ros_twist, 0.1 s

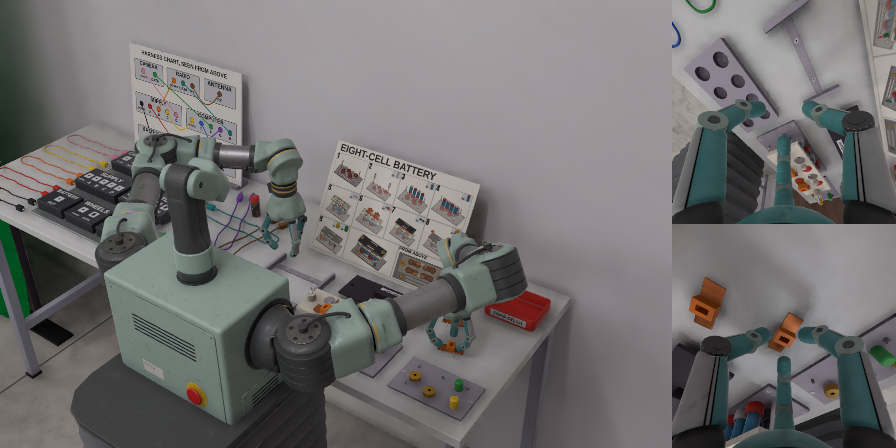R 549 -216 30, 0 1 -100, -96 -28 0, 38, tips 0 -26 147, 24 14 146, -23 14 147. L 516 222 140, 0 0 -100, 100 0 0, 49, tips 0 32 147, 28 -16 146, -28 -16 146. Base. Camera -717 -860 1263, 67 51 -55, 59 -81 -3

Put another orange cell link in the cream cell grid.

right_twist: {linear: {x: -0.002, y: 0.002, z: -0.041}, angular: {x: 0.00, y: 0.00, z: 0.00}}
right_gripper: {position: 0.030}
right_thumb: {thumb_x: 0.000, thumb_y: 0.035, thumb_z: 0.000}
right_index: {index_x: -0.023, index_y: -0.012, index_z: 0.000}
right_middle: {middle_x: 0.023, middle_y: -0.009, middle_z: 0.000}
left_twist: {linear: {x: 0.000, y: 0.000, z: 0.000}, angular: {x: 0.00, y: 0.00, z: 0.00}}
left_gripper: {position: 0.049}
left_thumb: {thumb_x: 0.000, thumb_y: 0.000, thumb_z: 0.000}
left_index: {index_x: 0.000, index_y: 0.000, index_z: 0.000}
left_middle: {middle_x: 0.000, middle_y: 0.000, middle_z: 0.000}
cmd_vel: {linear: {x: 0.000, y: 0.000}, angular: {z: 0.00}}
